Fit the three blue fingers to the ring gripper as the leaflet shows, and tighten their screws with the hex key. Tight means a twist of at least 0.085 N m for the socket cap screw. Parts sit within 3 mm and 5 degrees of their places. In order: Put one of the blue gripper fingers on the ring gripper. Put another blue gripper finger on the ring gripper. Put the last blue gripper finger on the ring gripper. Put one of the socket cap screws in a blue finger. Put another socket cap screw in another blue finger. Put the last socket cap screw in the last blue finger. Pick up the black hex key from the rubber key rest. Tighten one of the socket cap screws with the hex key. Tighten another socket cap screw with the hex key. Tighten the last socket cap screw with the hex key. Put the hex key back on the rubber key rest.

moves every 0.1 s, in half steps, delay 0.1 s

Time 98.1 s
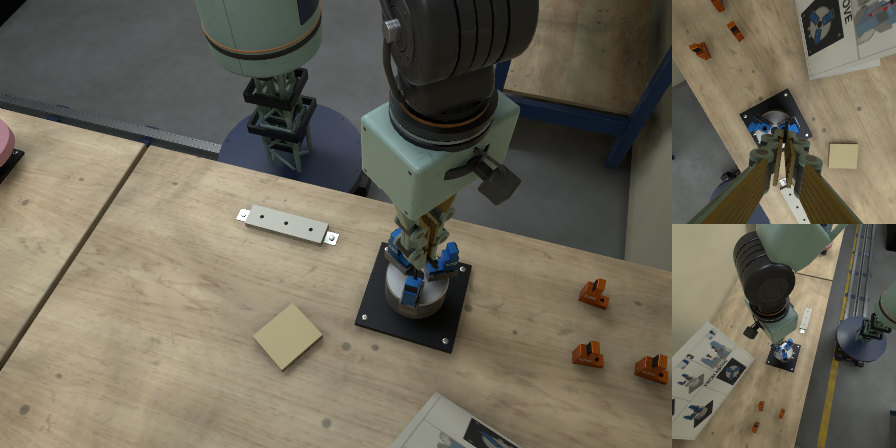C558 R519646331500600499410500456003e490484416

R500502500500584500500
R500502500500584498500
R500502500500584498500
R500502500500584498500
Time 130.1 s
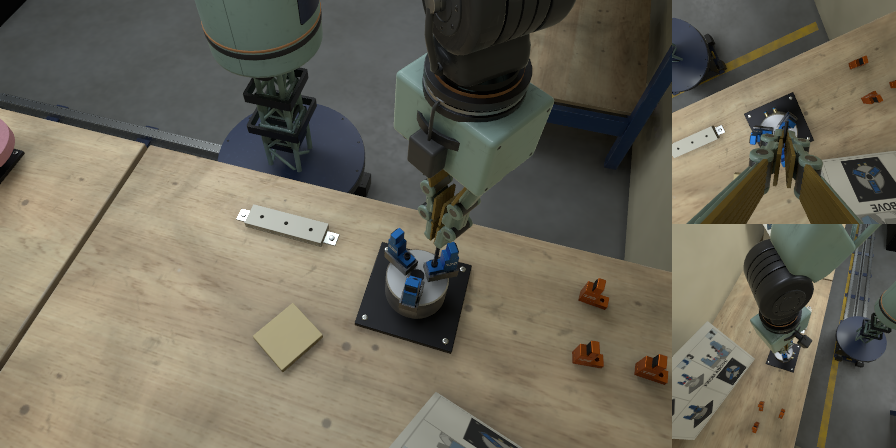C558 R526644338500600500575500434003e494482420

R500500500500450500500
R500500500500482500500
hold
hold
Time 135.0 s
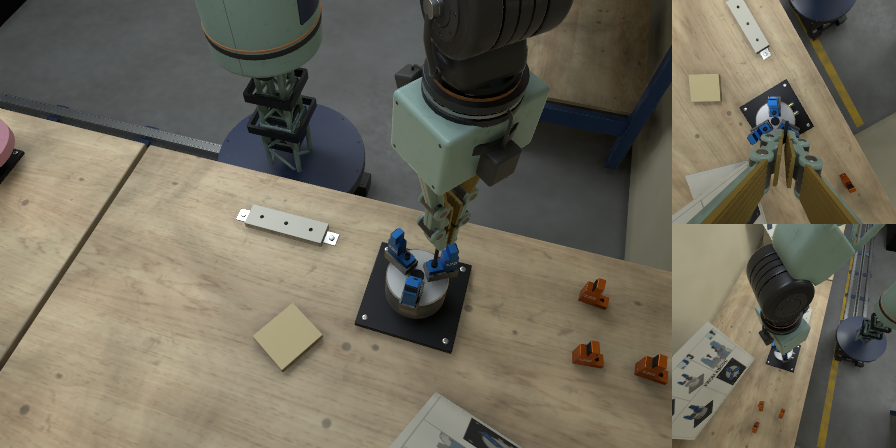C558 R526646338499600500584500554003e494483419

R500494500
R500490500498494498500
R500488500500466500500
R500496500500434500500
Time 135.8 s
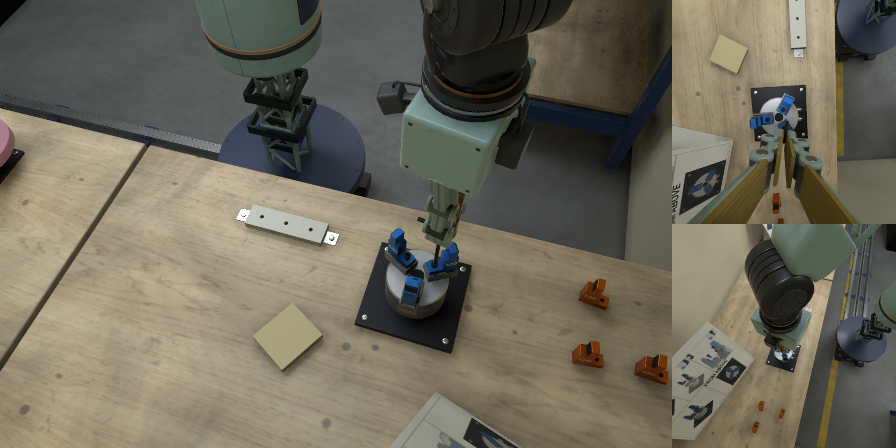C558 R526644338500600500536500593003e494481420

R500500500500416500500
R500500500500416500500
R500500500500414500500
R500500500500414500500
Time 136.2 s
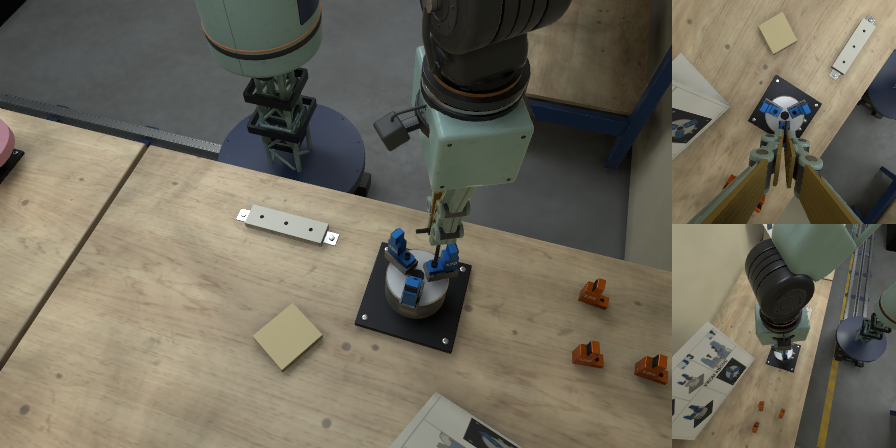C558 R526644338500600500476500597003e494481420

R500500500500414500500
R500500500500416500500
R500500500500416500500
R500500500500414500500
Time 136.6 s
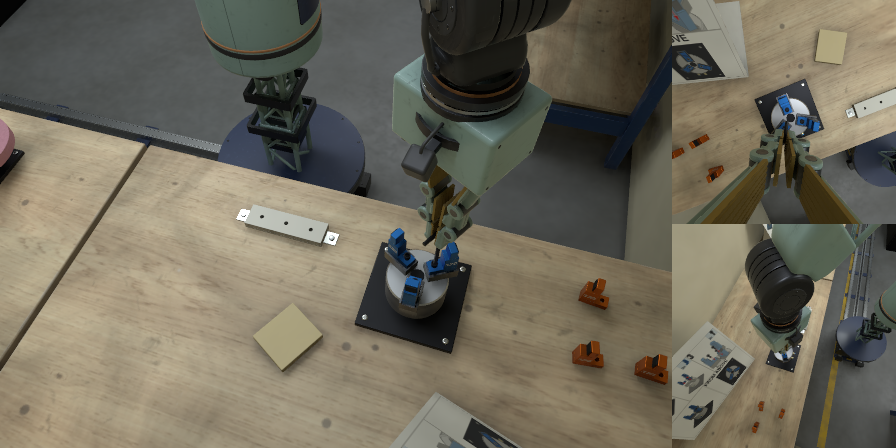C558 R527644338500600500423500564003e494481420

R500500500500414500500
R500500500500416502500
R500500500500416502500
R500500500500414500500
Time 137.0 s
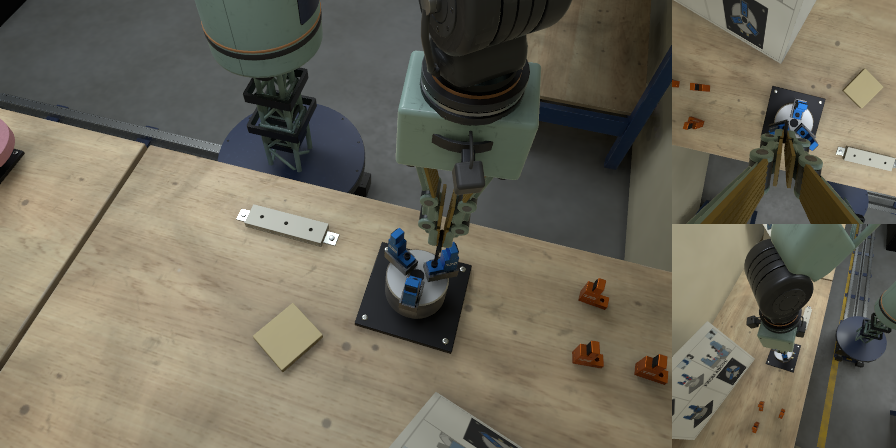C558 R526644338500600500400500508003e494481420

R500500500500414500500
R500500500500416500500
R500500500500416500500
R500500500500414500500
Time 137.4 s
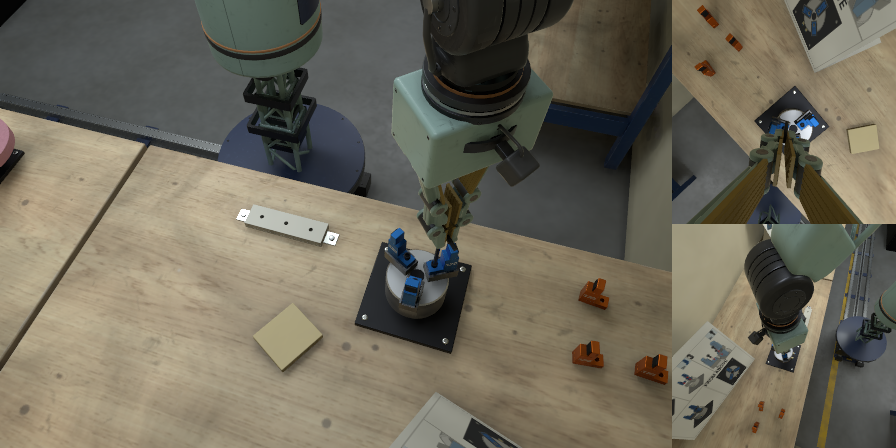C558 R527644338500600500415500448003e494482420

R500500500500414500500
R500498500500416500500
R500500500500416500500
R500500500500416500500
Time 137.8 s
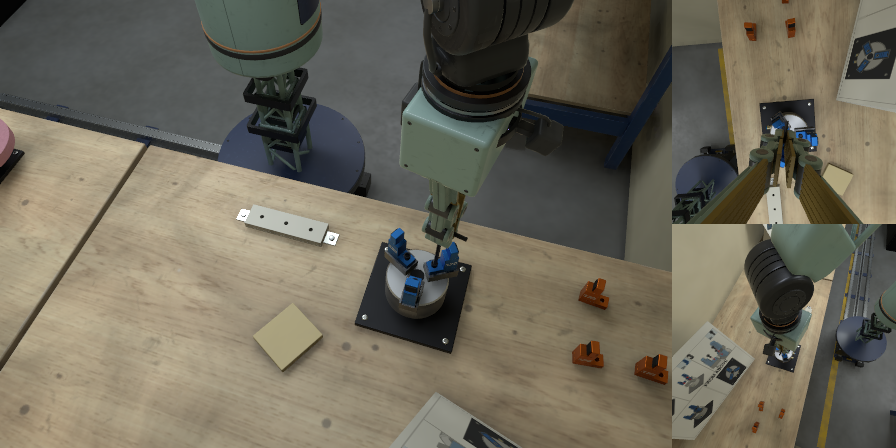C558 R527644338500600500461500408003e494482420

R500500500500414500500
R500500500500414500500
R500500500500414500500
R500500500500414500500
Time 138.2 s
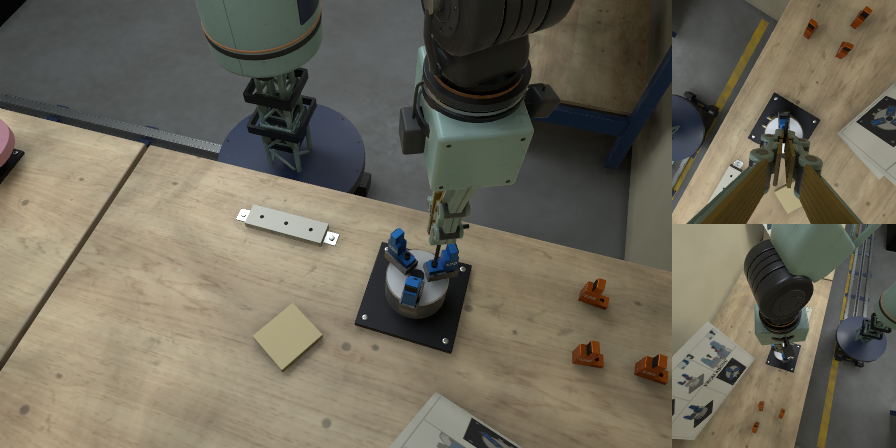C558 R527644338500600500523500403003e494482420

R500500500500416500500
R500500500500416500500
R500500500500416500500
R500500500500420500500
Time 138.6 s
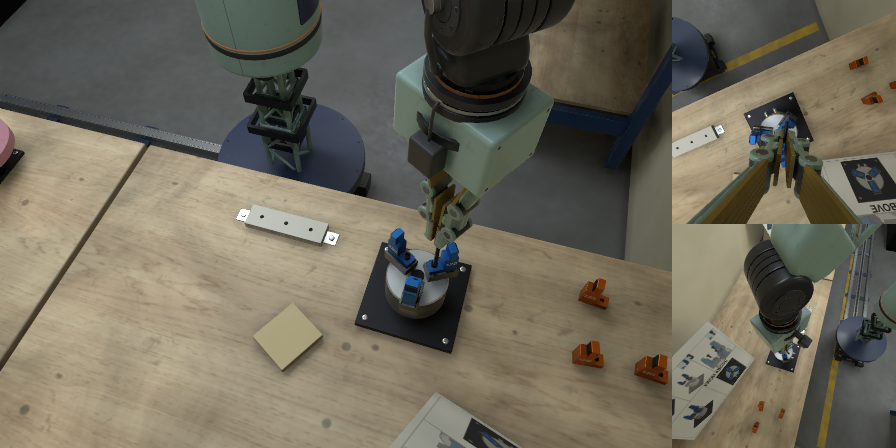C558 R527644338500600500575500434003e494482420

R500500500500448500500
hold
hold
R500500500500500500500
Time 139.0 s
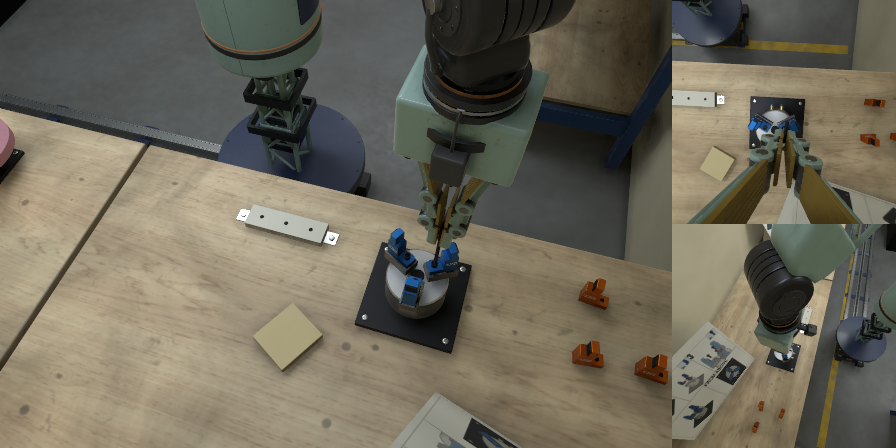C558 R527644338500600500591500460003e494482420

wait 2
R500504500
R498508500
R498510500
R500506500
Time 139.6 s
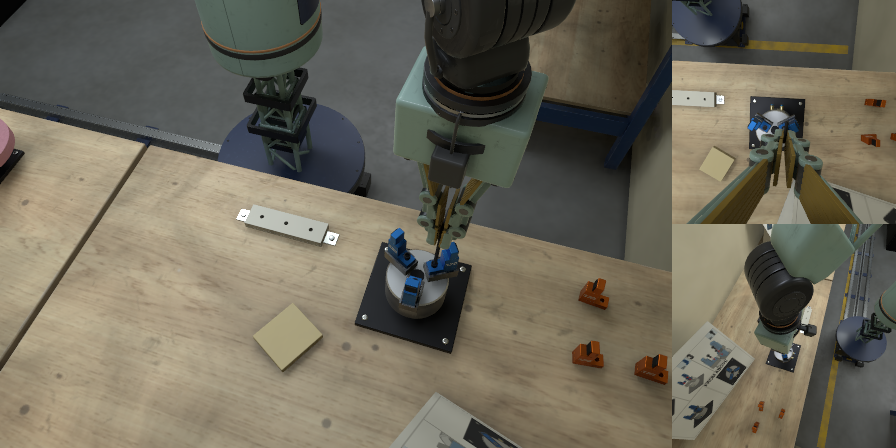C558 R526645338500600500592500460003e494482419

R500504500498506500500
R500502500498518500500
R500502500500544500500
R500502498500570500500
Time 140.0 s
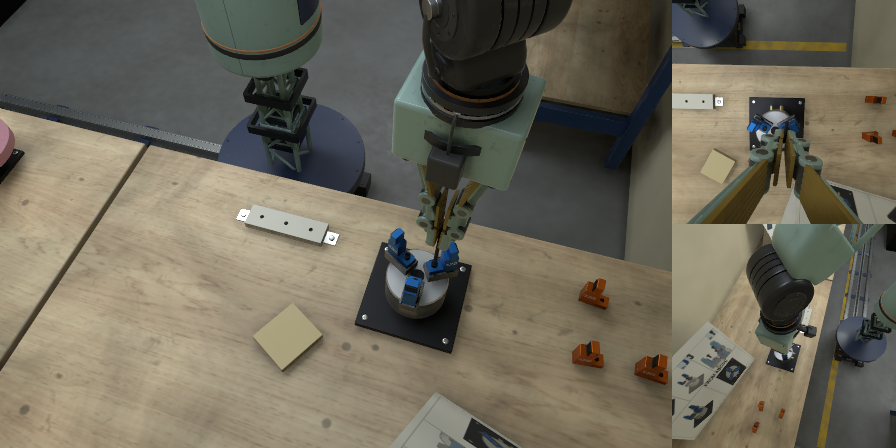C558 R526646338500600500588500452003e494482420

R500502498500582500500
R500502500500584500500
R500502500500584500500
R500502500498586500500
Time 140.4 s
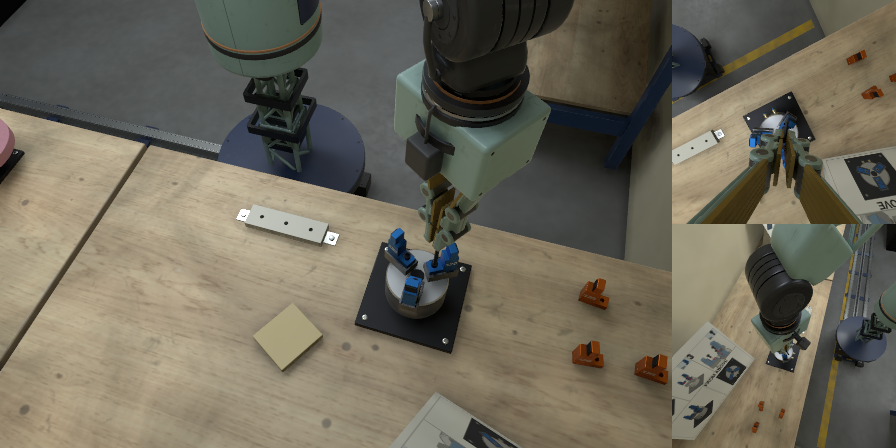C558 R526646338500600500546500411003e494482419

R500502500498584500500
R500502500500584500500
R500502498500584500500
R500502498500584500500
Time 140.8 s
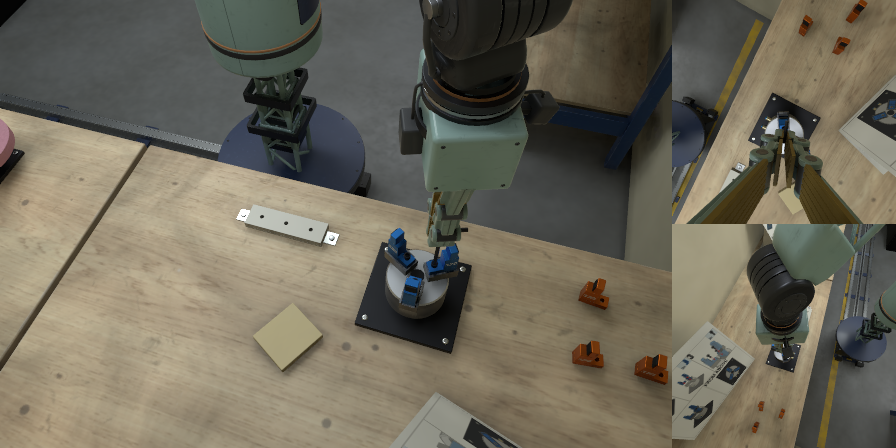C558 R526646338500600500486500401003e494482419

R500502500498584500500
R500502500498584498500
R500502500498584498500
R500502498500584500500
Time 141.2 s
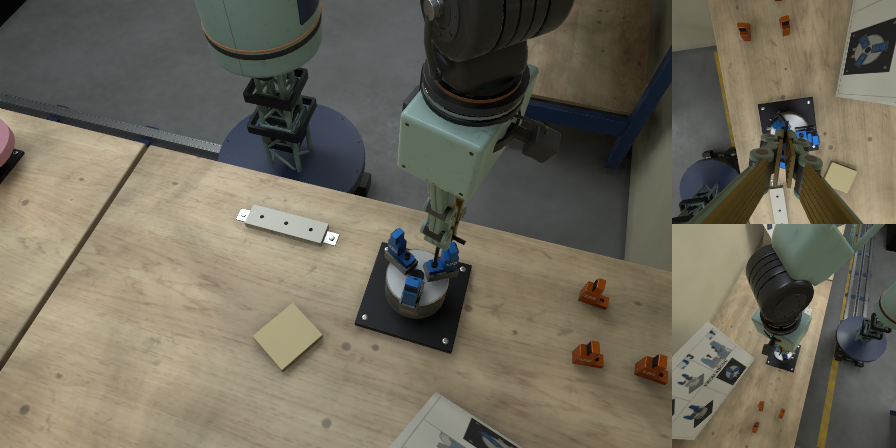C558 R526646338500600500431500428003e494482420

R500502498500584500500
R500502498500584500500
R500502500498584500500
R500502500498584500500
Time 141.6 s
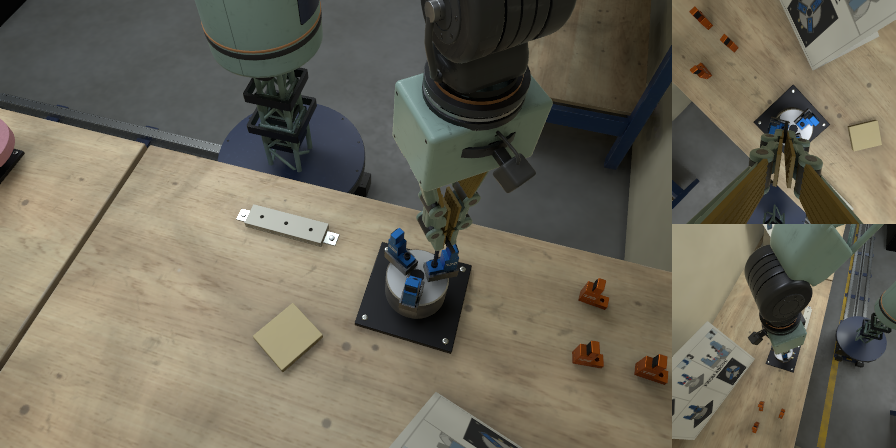C558 R526646338500600500402500481003e494482419

R500502500498584500500
R500502498500584500500
R500502498500584498500
R500502498500584500500
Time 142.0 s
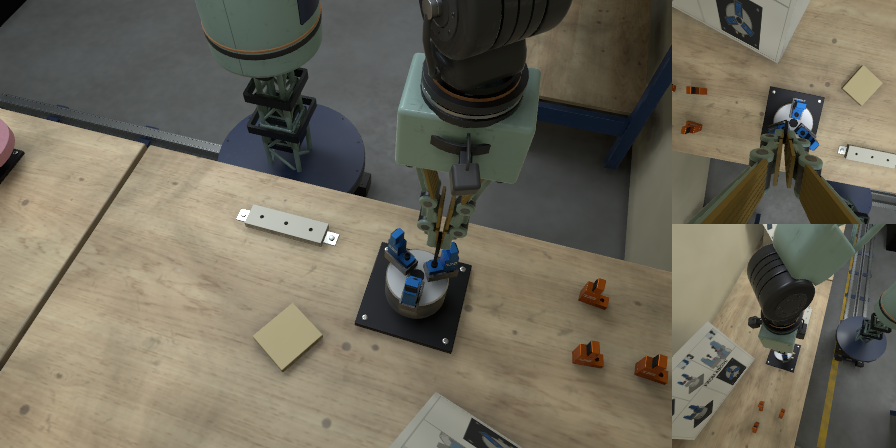C558 R526646338500600500409500541003e494483419

R500502500498584500500
R500502500498584500500
R500502500500584500500
R500502500500584500500
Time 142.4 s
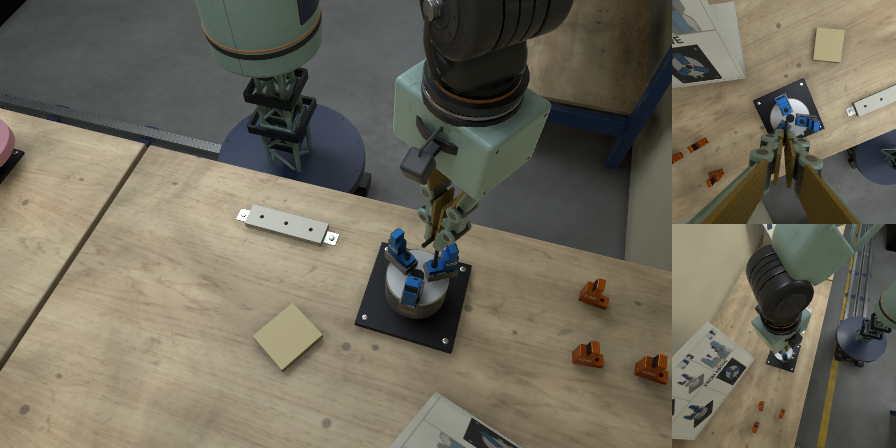C558 R526646338500600500449500586003e494482420

R500502498500584500500
R500502500500584500500
R500502500500584498500
R500502500498584500500
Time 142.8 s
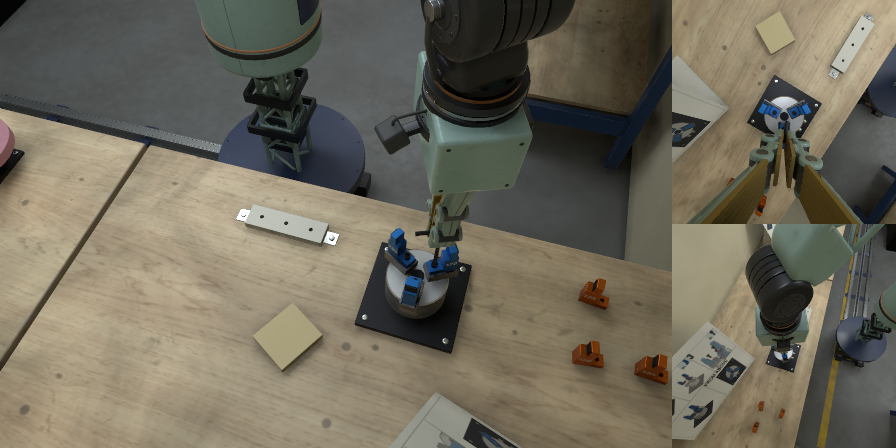C558 R526646338500600500508500600003e494482419

R500502500498584500500
R500502500500584500500
R500502498500584500500
R500500498500578498500
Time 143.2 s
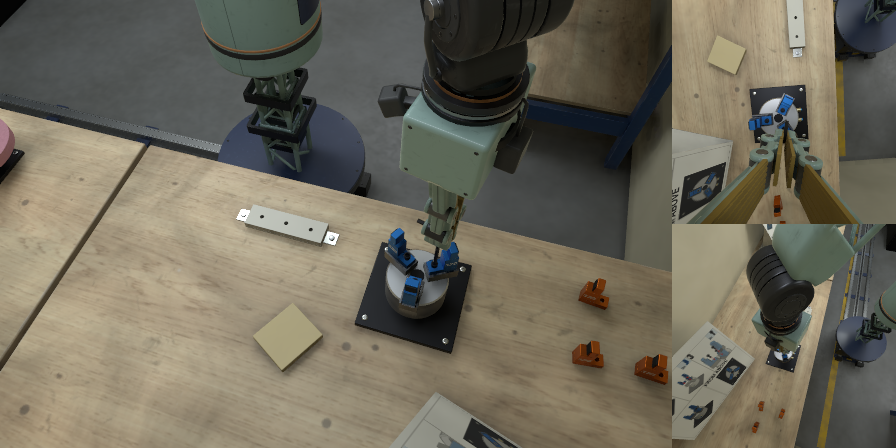C558 R526646338500600500564500577003e494482419

R500500500498550500500
hold
R500500500498502500500
hold
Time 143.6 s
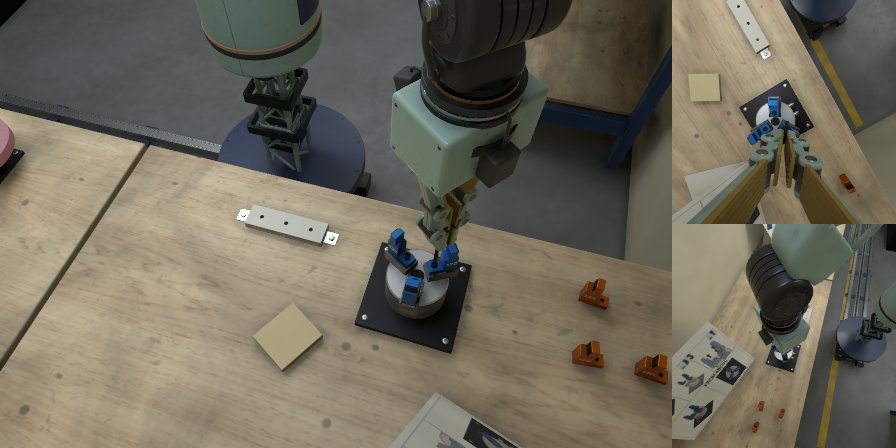C558 R526646338500600499584500554003e494482420

hold
R500494500
R500490500498494500500
R500488500500466500500
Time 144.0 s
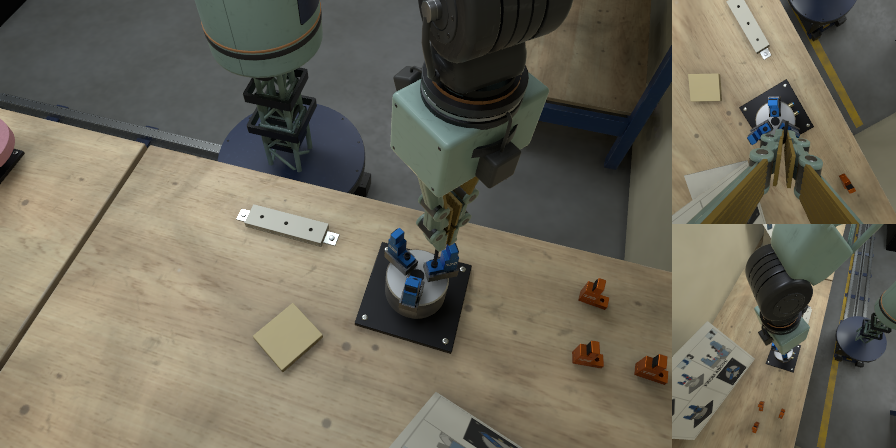C558 R526645338500600500584500555003e494482420

R500496500500434500500
R500500500500418500500
R500500500500416500500
R500500500500416500500
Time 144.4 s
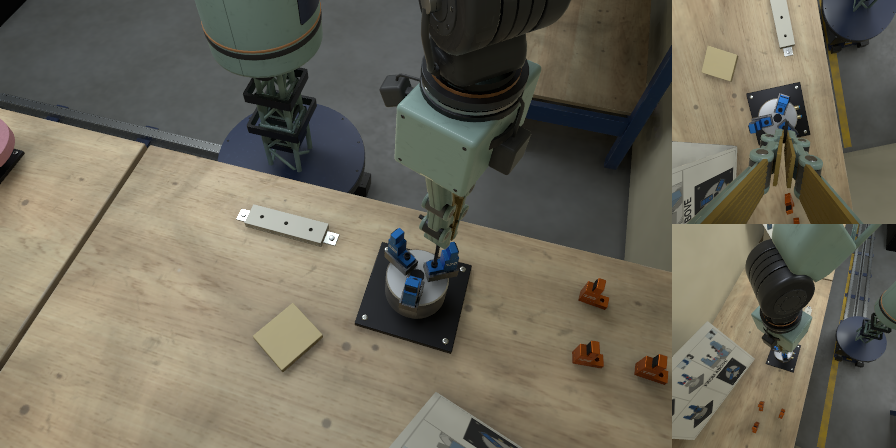C558 R526644338500600499543500590003e494481420

R500502500500416500500
R500500500500416500500
R500500500500416500500
R500500500500414502500
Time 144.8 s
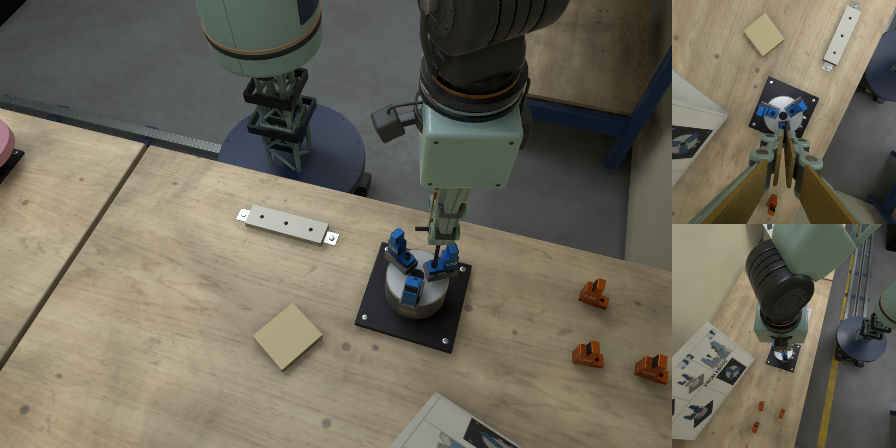C558 R526644338501600500491500600003e493481420

R500500500500414502500
R500500500500414500500
R500500500500416500500
R500500500500416500500
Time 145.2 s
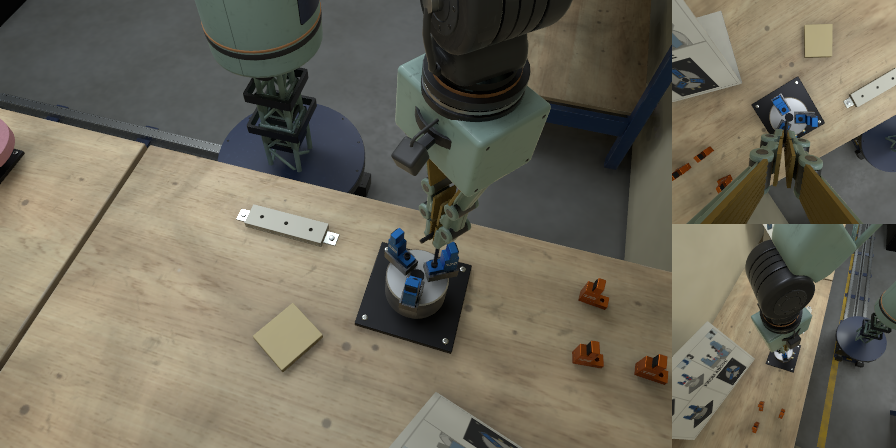C558 R526644338500600500434500575003e494481420

R500498500500416500500
R500500500500414500500
R500500500500414500500
R500500500500414500500
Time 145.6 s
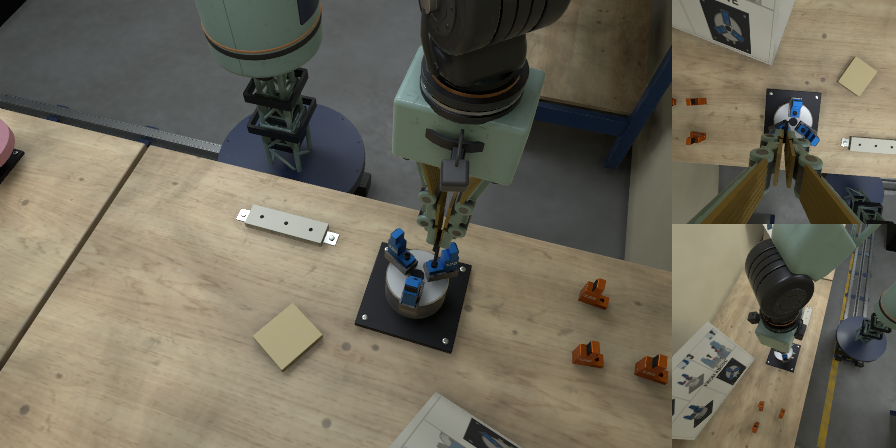C558 R526644338500600500403500523003e494481420

R500500500500414502500
R500500500500416502500
R500500500500416500500
R500500500500416500500
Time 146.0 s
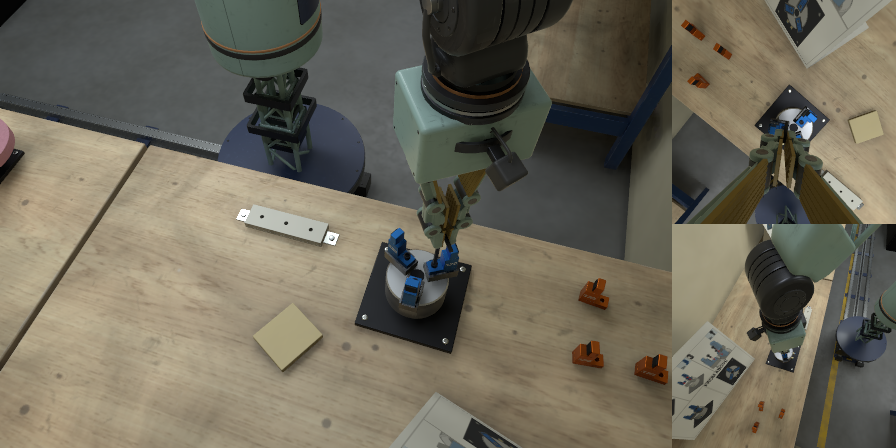C558 R526644338500600500408500462003e494481420

R500500500500414500500
R500500500500414500500
R500500500500416500500
R500500500500416500500
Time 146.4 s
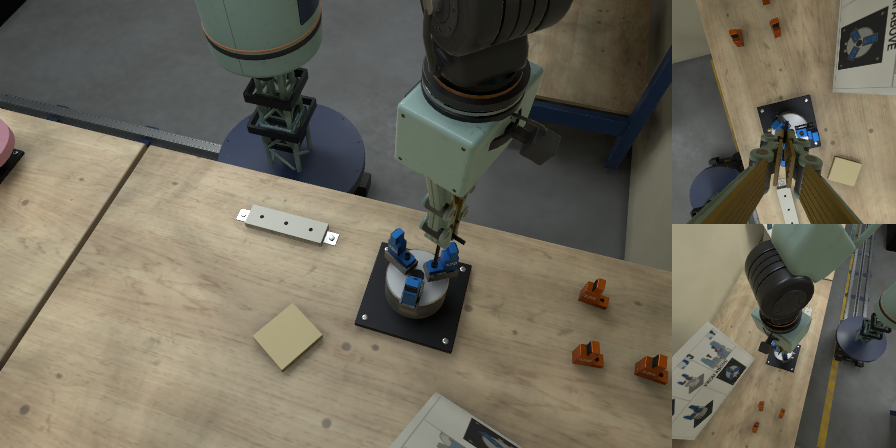C558 R526644338500600500448500415003e494482420

R500500500500416500500
R500500500500414500500
R500500500500414500500
R500500500500414500500
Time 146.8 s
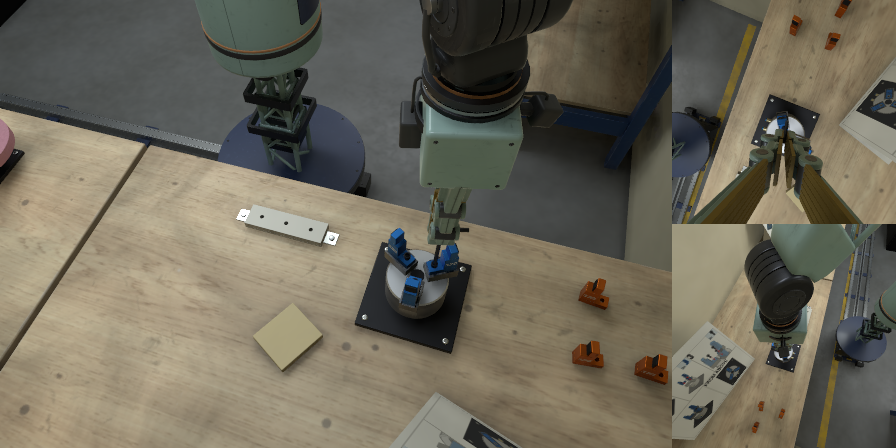C558 R526644338500600500507500400003e494482420

R500500500500416500500
R500500500500416500500
R500500500500416500500
R500500500500416500500
